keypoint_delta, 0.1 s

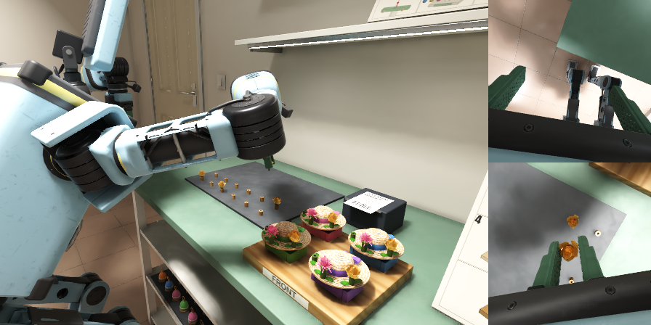R 73 256 794, 25 97 -7, -25 0 -97, 24. L -453 201 1072, 0 100 0, 73 0 -68, 110. Base. Camera 407, 0 31 95, 100 0 0

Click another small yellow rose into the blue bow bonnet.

R529500457495501469504500515 L500500500500501500500501500 B500500500
